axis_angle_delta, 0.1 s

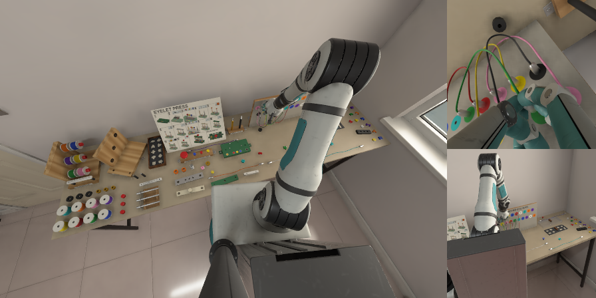R 644 -150 199, 44 9 -89, 88 17 45, 33, tips 0 28 100, 4 1 142, 12 21 149, -13 17 147, -6 1 144. Base. Camera 8 180 917, 48 -4 -88, -8 -100 0

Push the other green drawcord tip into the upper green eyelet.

position: 0.1 0.1 0.0; rotation: 0.23 -0.92 -0.31 0.8; gripper: 3.1; thumb: 0.0 0.0 0.1; index: -1.5 0.2 -1.1; middle: -0.3 -0.1 -0.1; ring: 0.3 0.0 -0.1; little: 1.4 0.1 -1.0
base: 0.0 0.0 0.0
